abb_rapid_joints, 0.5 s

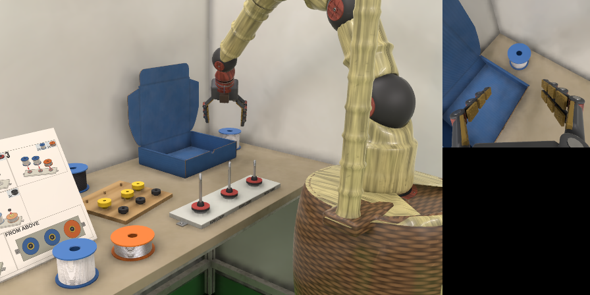R joints 9 31 28 75 -39 26 -113, 784 -203 151, 36 -34 -87, -69 -72 0, 116. Torso joints 243. Base. Camera -512 947 596, 72 -63 -30, -66 -76 1
MoveAbsJ [9.5,30.6,27.7,75.0,-39.3,26.0,-113.1], vmax, fine, tool0;
g_MoveTo 115.6;
Set_torso [243.1];
Set_base [0.0,0.0,0.0];

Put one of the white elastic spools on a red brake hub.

MoveAbsJ [14.0,45.7,20.7,59.3,-37.7,30.2,-117.2], vmax, fine, tool0;
Set_base [-0.2,0.2,0.0];
